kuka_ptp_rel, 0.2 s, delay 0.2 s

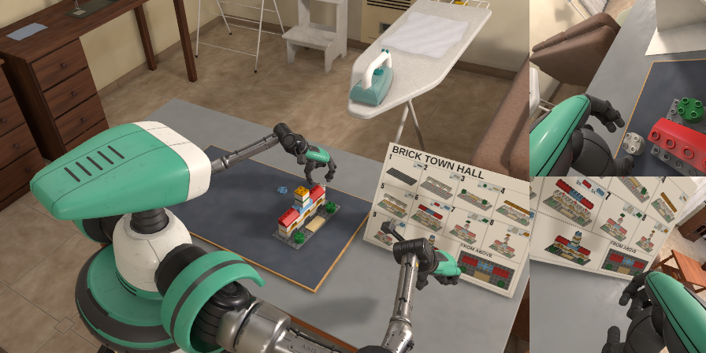R joints 70 71 -68 103 53 -61 51, 564 -354 101, 1 1 -100, 98 -22 1, 19, tips 17 23 106, 17 70 108, 6 43 74, -10 40 66, -21 39 60. L joints 61 21 -38 62 45 -64 -5, 687 156 60, 0 0 -100, -91 42 0, 41, tips 15 -20 124, 24 -75 125, 6 -76 125, -10 -40 65, -21 -39 59. Torso joints 242. Base. Camera -217 -744 1148, 46 61 -64, 75 -65 -8

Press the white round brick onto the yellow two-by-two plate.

R: GRIP(18.8)
L: PTP_REL {A1 0.17, A2 -0.12, A3 -0.11, A4 -0.19, A5 -0.16, A6 -0.17, A7 0.16}
L: GRIP(43.5)
